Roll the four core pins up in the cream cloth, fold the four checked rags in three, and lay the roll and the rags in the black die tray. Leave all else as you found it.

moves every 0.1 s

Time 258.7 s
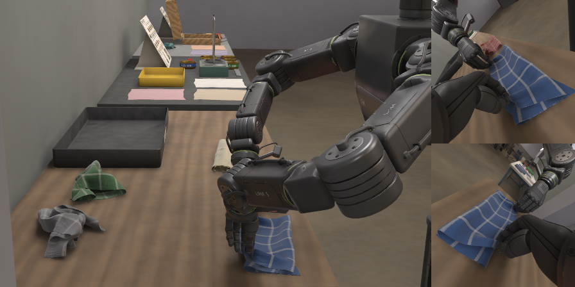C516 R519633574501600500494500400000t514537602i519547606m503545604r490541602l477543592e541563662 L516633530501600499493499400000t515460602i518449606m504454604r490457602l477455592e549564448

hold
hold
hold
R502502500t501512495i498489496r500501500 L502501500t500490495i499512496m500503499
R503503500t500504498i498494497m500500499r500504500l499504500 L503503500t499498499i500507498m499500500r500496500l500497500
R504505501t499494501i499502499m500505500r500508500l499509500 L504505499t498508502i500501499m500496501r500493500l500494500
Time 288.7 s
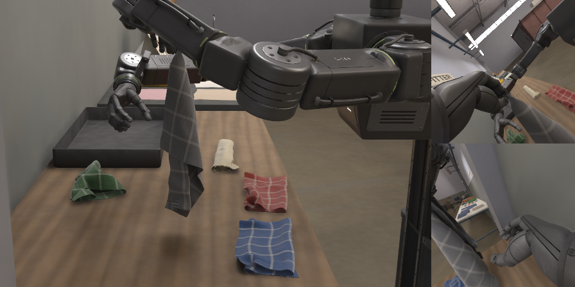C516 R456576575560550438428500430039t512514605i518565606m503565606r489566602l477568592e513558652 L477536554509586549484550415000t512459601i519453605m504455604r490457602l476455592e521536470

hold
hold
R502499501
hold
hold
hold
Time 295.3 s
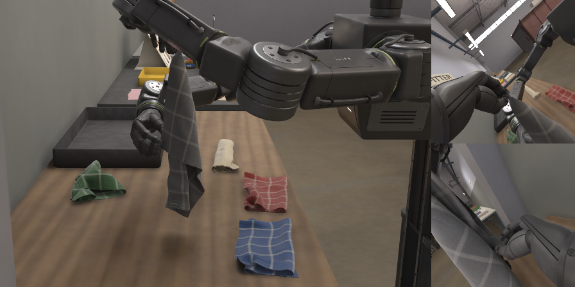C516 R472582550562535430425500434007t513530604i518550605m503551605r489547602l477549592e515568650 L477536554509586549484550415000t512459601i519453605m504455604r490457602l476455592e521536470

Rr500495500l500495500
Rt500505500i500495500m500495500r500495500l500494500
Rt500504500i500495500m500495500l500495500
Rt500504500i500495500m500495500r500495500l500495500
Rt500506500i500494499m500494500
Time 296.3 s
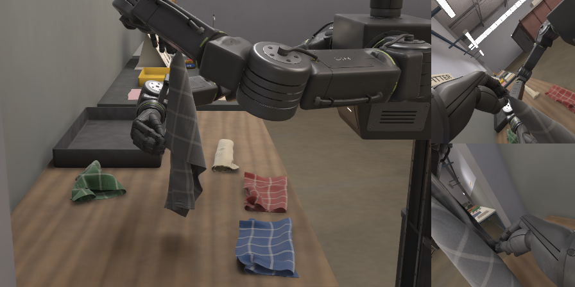C516 R472582550562535430425500434000t513535606i519544606m503541606r489538602l477540592e515568650 L477536554509586549484550415000t512459601i519453605m504455604r490457602l476455592e521536470

hold
Rm501492496
hold
hold
hold
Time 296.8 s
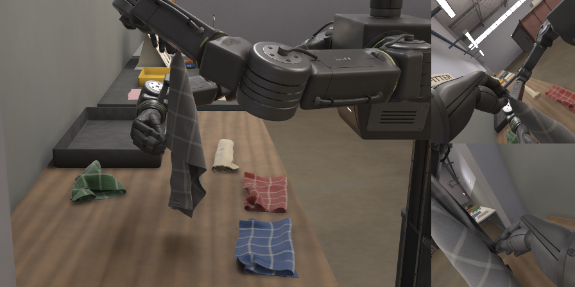C516 R472582550562535430425500434000t512536606i520542605m504541606r489538602l477540592e515568650 L477536554509586549484550415000t512459601i519453605m504455604r490457602l476455592e521536470

hold
hold
hold
hold
hold
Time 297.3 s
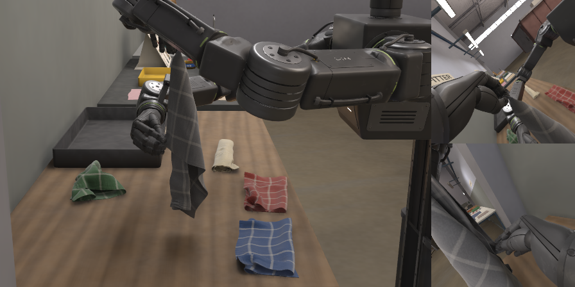C516 R472582550562535430425500434000t512536606i520542605m504541606r489538602l477540592e515568650 L477536554509586549484550415000t512459601i519453605m504455604r490457602l476455592e521536470

hold
hold
hold
hold
hold
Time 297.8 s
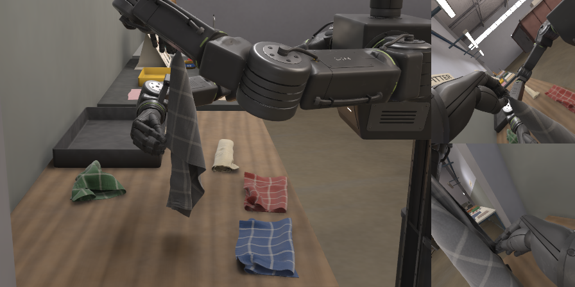C516 R472582550562535430425500434000t512536606i520542605m504541606r489538602l477540592e515568650 L477536554509586549484550415000t512459601i519453605m504455604r490457602l476455592e521536470

hold
hold
R496497505502501502500
R490496510504502504500 L501500499499500500500
R484494515506503505500 L501500497
R482493517507503506500 L502501497498500501500
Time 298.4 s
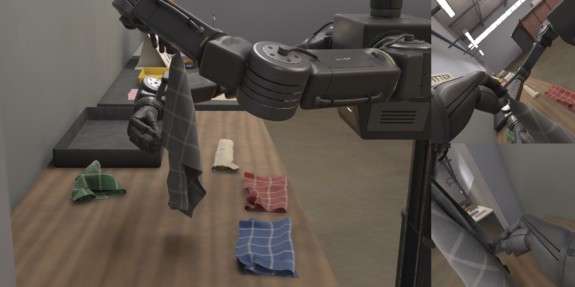C516 R469582553559539430424500436000t512536606i520542605m504541606r489538602l477540592e515566651 L477536553509587549484550415000t512459601i519453605m504455604r490457602l476455592e521535470

R482492518508503507500 L502501496
R483492519509503508500 L502501496498501501500
R487491520510504508500 L502501495498501500500
R491490520511505509500 L502502495497500500500
R496489520511506509500t503526489 L502503494
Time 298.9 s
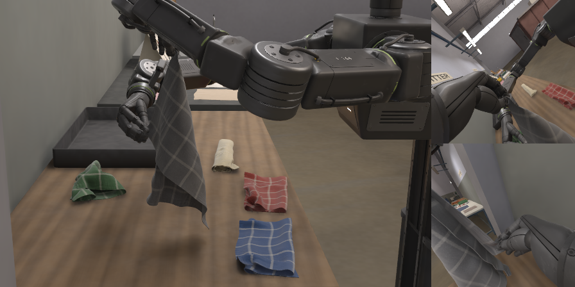C516 R462579561551554433420500440000t512536605i520542605m504540606r489538602l477540592e514558655 L477537551509588546483547414000t512459601i519453605m504455604r490457602l476455592e522535469

R500489520511507510500e505476520 L502503494497499501500
R503489520510507510500e507474522 L502503492497498501500
R504488520510507511500e508475521 L503503492497498501500
R504488519511508511500e509474520 L503504491497498501500
R505487518511508511500e509473518 L503505491497498500500
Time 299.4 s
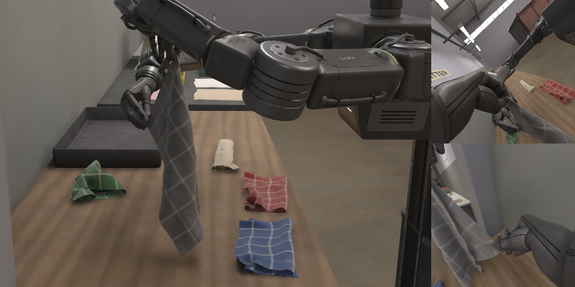C516 R461575569534571438415496448000t512536605i520542605m504540606r489538602l477540592e517548664 L477539548507590543485544411000t512459601i519453605m504455604r490457602l476455592e523535467

R506487517511508511500e510474517 L503505491497498500500
R506486516511508511500 L503505490497498500500
R508485514512509511500 L503505491497497501500
R509484513512509510500 L503506491496497501500
R513483513512510510500 L503506491495497501500
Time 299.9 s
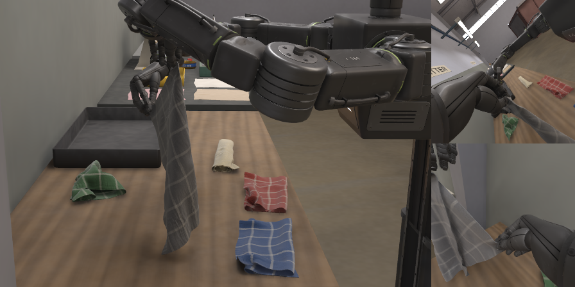C516 R463571576517583447410491457000t512537605i520542606m504540606r489538602l477540592e522537671 L478541544505592540487540409000t512459601i519453605m504455604r490457602l476455592e526535464

R515482512511510510500 L503507491495497501500
R517482511511510510500 L503507492495497500500e505496495
R518482509511509510500 L503506492495497500500e505497495
R518482507511509509500 L503506492495497500500e504496496
R517481505510509509500 L503506493496497501500e504498496
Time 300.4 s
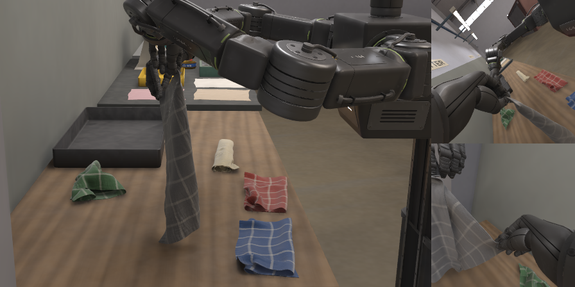C516 R469563581496592462406483469000t512537605i520543606m504540606r489538602l477540592e525530674 L479545540503594533492533406000t512459601i519452605m504455604r490457602l476455592e528534461

R516481502510509509500 L503506494496497501500e503498497
R515481500509508509500 L503505494496497501500e503499497
R514481499509508508500 L503505495496498500500e504497497
R513482499509508507500 L503505496497498500500e502499498
R512483498508507506500e495479489 L503504497497498500500
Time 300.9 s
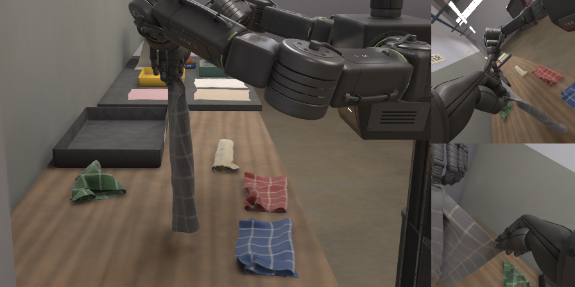C516 R474555582480595476406475478000t512537605i520543606m504540606r489538602l477540592e524524672 L479547538501596528495528404000t512459601i519452605m504456604r490457602l476455592e530533459

R511483499508506506500e496477488 L503504497497498500500
R510485499507506505500e498476489 L503504497497498500500
R510487499506505505500e499478489 L502503498498498500500
R507491500504504503500e499486492
Re499494496 L501500500499499501500
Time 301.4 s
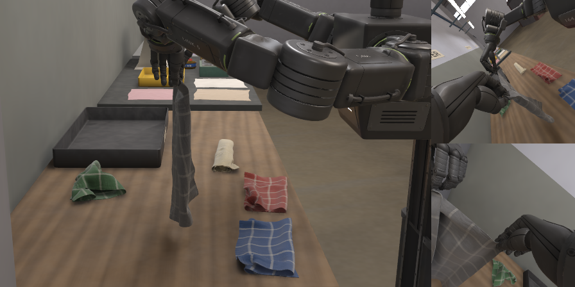C516 R477550582472595486406470483000t512537605i520543606m504540606r489538602l477540592e523515667 L480549537501597525498525403000t512459601i519452605m504456604r490457602l476455592e531533458

hold
hold
hold
hold
hold
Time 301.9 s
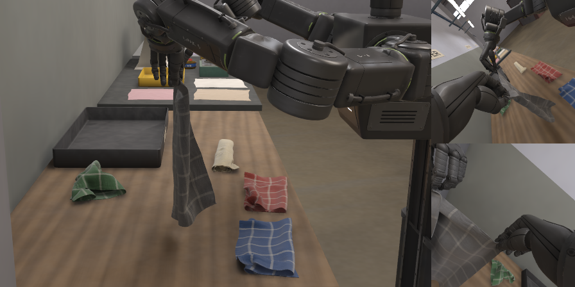C516 R478549582471595488406469484000t512537605i520543606m504540606r489538602l477540592e523514667 L480549537500597524498524403000t512459601i519452605m504456604r490457602l476455592e531533458

hold
hold
hold
hold
hold
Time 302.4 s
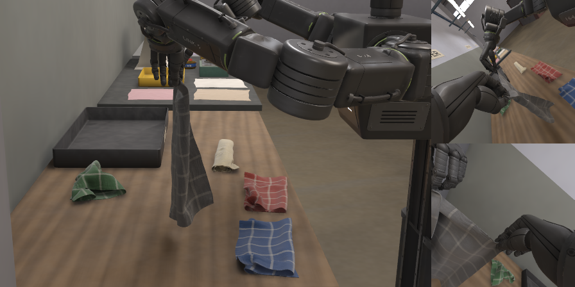C516 R478549582471595488406469484000t512537605i520543606m504540606r489538602l477540592e523514667 L480549536500597524498524403000t512459601i519452605m504456604r490457602l476455592e531533458

hold
hold
hold
hold
hold
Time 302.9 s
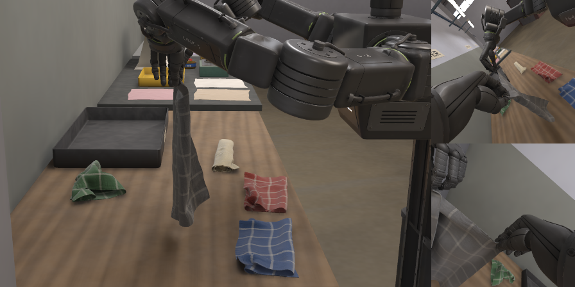C516 R478549582471595488406469484000t512537605i520543606m504540606r489538602l477540592e523514667 L480549537500597524498524403000t512459601i519452605m504456604r490457602l476455592e531533458

hold
hold
hold
hold
hold
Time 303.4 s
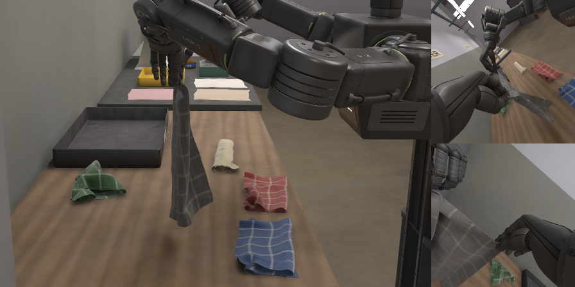C516 R478549582471595488406469484000t512537605i520543606m504540606r489538602l477540592e523514667 L480549537500597524498524403000t512459601i519452605m504456604r490457602l476455592e531533458

hold
hold
hold
hold
hold
hold
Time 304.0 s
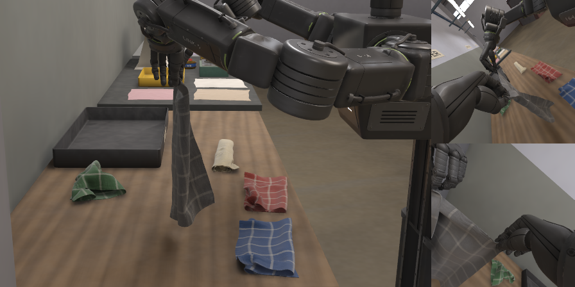C516 R478549582471595488406469484000t512537605i520543606m504540606r489538602l477540592e523514667 L480549537500597524498524403000t512459601i519452605m504456604r490457602l476455592e531533458

hold
hold
hold
hold
hold
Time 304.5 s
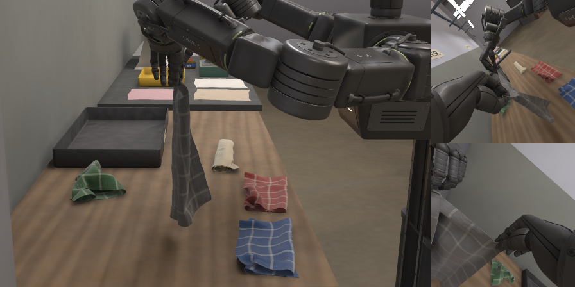C516 R478549582471595488406469484000t512537605i520543606m504540606r489538602l477540592e523514667 L480549537500597524498524403000t512459601i519452605m504456604r490457602l476455592e531533458

hold
hold
R502498500500497501500e503498502 L502501500500500499500
R502497500500494502500e506497505 L501504500500499498500
R503495500500491503500 L501506501500498497500
R503495500500490503500 L500507501499498497500
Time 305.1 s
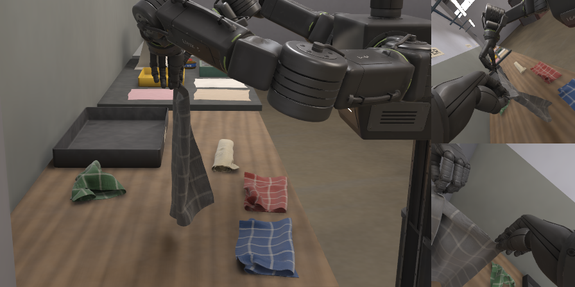C516 R478548582470594486408468477000t512537605i520543606m504540606r489538602l477540592e525514668 L480550537502597524500524403000t512459601i519452605m504456604r490457602l476455592e531533458

R503494499500488503500 L500507501499498496500
R503494499500487503500 L500508501499498496500
R503494499500486503500 L500508502499498496500
R504493499500486503500 L501509502499497496500
R504493499500485503500 L501509502500497495500
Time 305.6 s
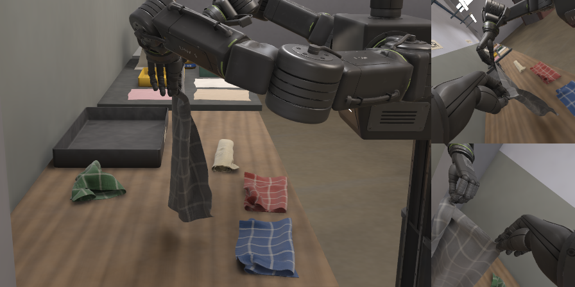C516 R479546581469593480416464460000t512537605i520542606m504540606r489538602l477540592e528516673 L479554537507597523505522403000t512459601i519452605m504456604r490457602l476455592e530534459

R504492499500484504500 L501509502500497495500
R504492498500483504500 L500509502499497495500
R504492498500482504500 L500509502499497495500
R504492498500482504500e509501508 L500509503499497494500
R504491498500482504500 L500509503500496493500
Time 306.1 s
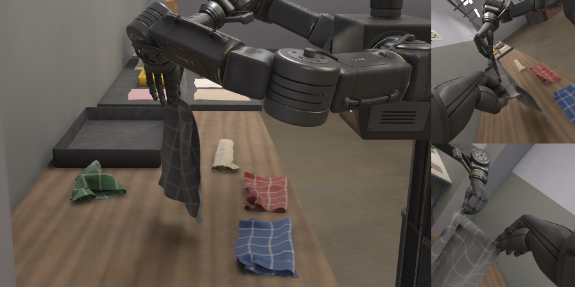C516 R480543579470592473430460440000t512538605i520542606m504541606r489538602l477540592e532518677 L479558538514596523511521403000t512459601i519452605m504456604r490457602l476455592e530536460

R504490497499481503500e506499504 L500509503500496492500e497500503
R504490497498480502500e504503504 L500510503500495491500
R503490496498480501500 L500510504500494490500
R503489496498480501500 L500510505500494489500
R503489496498480501500 L501509505500493489500
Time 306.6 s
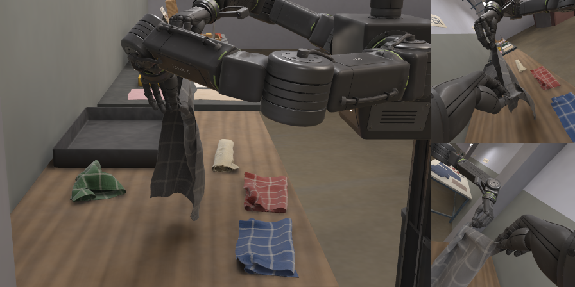C516 R481539577477590464451457424000t512538605i521543606m504541607r489538602l477540592e533518679 L479562540526593524521519404000t512459601i519452605m504456604r490457602l476455592e528536461

R503489495497480501500 L501509505501493489500
R503489495497480501500 L501509505501494489500
R504489494497480501500 L501509506501494489500
R504489495498480501500 L500508506500494489500
R504490495498480501500i495484493 L500508507500494489500
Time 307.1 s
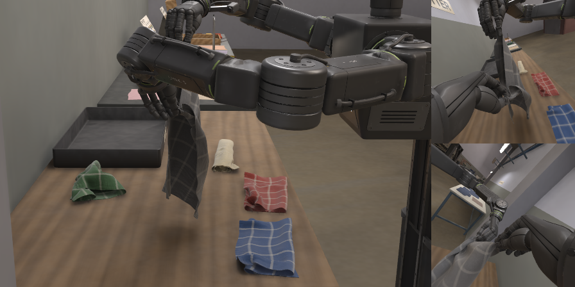C516 R482536575487589456474454415000t512539605i521544606m504541607r489538602l477540592e530523677 L479565543538588528533516407000t512458601i519452605m504456604r490457602l476455592e527538463

R504491496498481501500 L500508507501493489500
R504491496498481500500e485512488 L501508507502492490500
R504492496498481500500e485510487 L501507507503492490500r500501500
R503492496498482500500e485509486 L502507507503492490500
R503493496498483500500e485508485 L502506508504492489500
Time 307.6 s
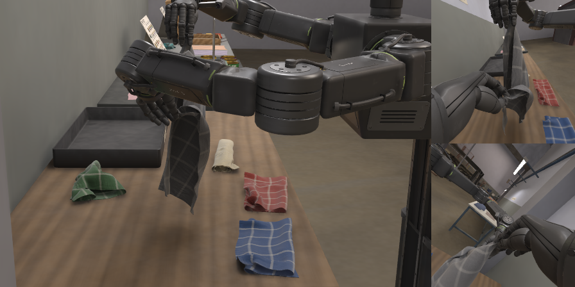C516 R483533573498588452498452412000t512539605i521543606m504541607r489538602l477540592e524528672 L479568546548580536545513412000t512458601i519452605m504456604r490458602l476455592e526540464

R503494496499484499500e486506485 L502506508503492490500
R503494497499484499500 L501505508503493490500l500501500
R503494497499485500500 L501505508503493491500
R503495497499486500500 L501505508503494492500
R503495498499488500500 L502505508503494493500
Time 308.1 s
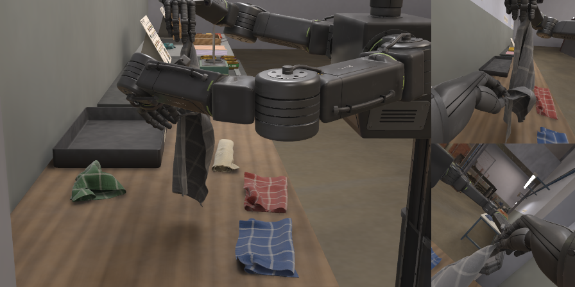C516 R484531571509587451517450415000t512539605i520543606m504541607r489538602l477540592e518530666 L479569550554571545555510417000t512458601i519452605m504456604r490458602l476456592e526543464

R503496498499489500500 L502504508503495493500
R502497498499490500500 L502503507502495494500
Lt502495498i498508497m500501499r500498500l500498500
L501500502501498498500t501505502i498502499m500497501r500494500l500495500
Lt500514503i499496500m499492501r500492500l500491500
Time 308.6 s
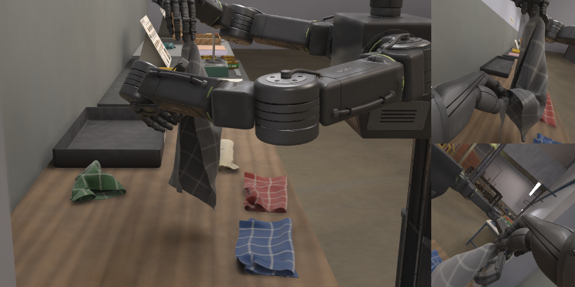C516 R484530571514586452525449418000t512539605i520542606m504541607r489538602l477540592e515531662 L480570552556566549560509420000t512460602i518452605m504454604r490454602l476453592e526544464

Lt501516503i500495500m499492501r500491500l500492500
Lt501515502i500495500m499492501
Lt500507501m500496501l501497500
Lt500501500i500499500m500499500
Lt500502500i500497500m500498500r500496500l500495500
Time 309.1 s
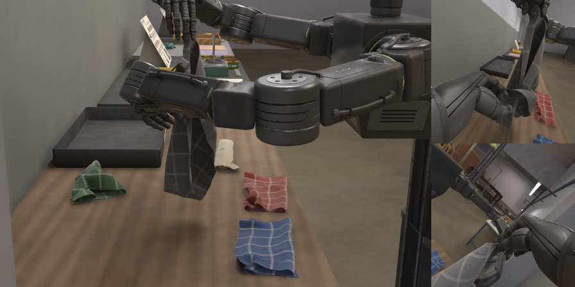C516 R484530571514586452525450418000t512538605i520542606m504541607r489538602l477540592e515531662 L480570552556566550560509421017t513476604i518446605m503446605r490447602l477446592e526545464

Lm500498500
Lt500503500i500497500m500497500r500496500l500496500
Lt500504500i500497500m500496500r500496500l500496500
hold
hold
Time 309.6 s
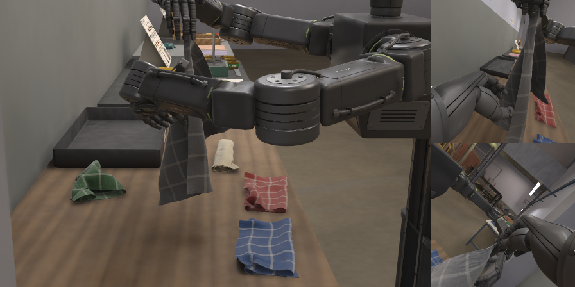C516 R484530571514586452525450418000t512538605i520542606m504541607r489538602l477540592e515531662 L480570552556566550560509421025t512480604i518442605m503442605r490441602l477439592e526545464

L501500500
L497500495
L492500489
L488500484
L485501482
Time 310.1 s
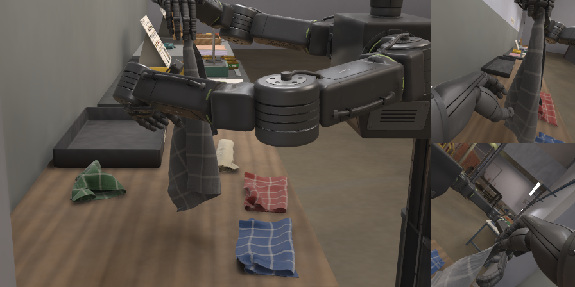C516 R484530571514586452525450418000t512538605i520542606m504541606r489538602l477540592e515531662 L476571548556566550560509421027t512480604i518441605m503441605r490440602l477439592e526545464

L484503484501499498500
L484505486502497495500e494502507
L485508489503496492500
L486510490503495491500
L487513491503495490500
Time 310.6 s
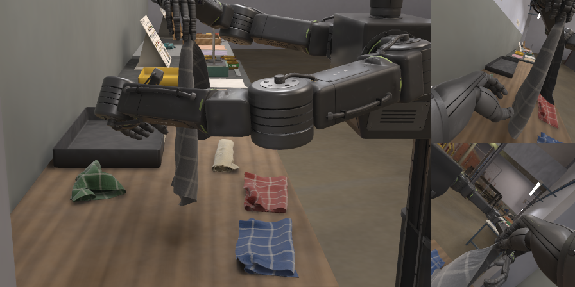C516 R484530571514586452525450418000t512538605i520542606m504541606r489538602l477540592e515532662 L469573543559559554564506424027t512480604i518441605m503441605r490440602l477439592e524547467

L489516492503495491500
L491517494503495491500
L493518496503495492500e497519509
L495517497503496493500
L497515498503497494500
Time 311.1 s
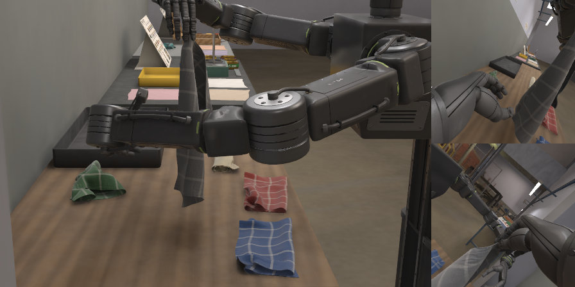C516 R484530571514586452525450417000t512538605i520542606m504541606r489538602l477540592e515532662 L466580541563549561570501428027t512480604i518441605m503441605r490440602l477439592e523553470

L499510499502498496500
hold
hold
hold
hold
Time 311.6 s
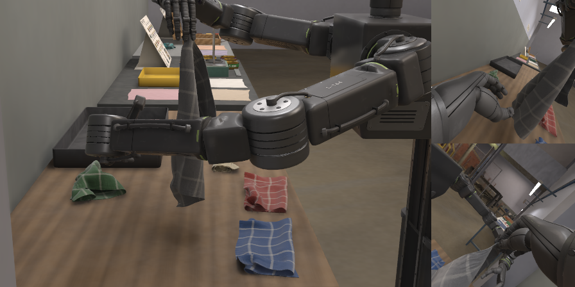C516 R484530571514586452525450418000t512538605i520542606m504541606r489538602l477540592e515532662 L465582541563546562571500429027t512480604i518441605m503441605r490440602l477439592e523555471

hold
hold
hold
hold
hold
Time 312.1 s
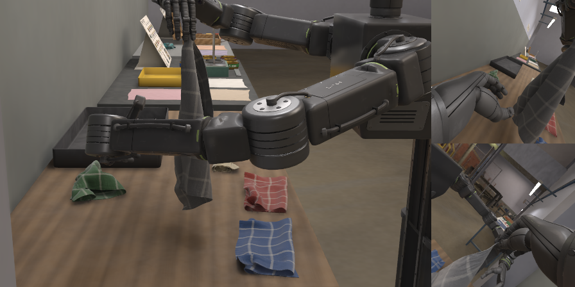C516 R484530571514586452525450418000t512538605i520542606m504541606r489538602l477540592e515532662 L465582541563546562571500429027t512480604i518441605m503441605r490440602l477439592e523555471

hold
hold
hold
hold
hold
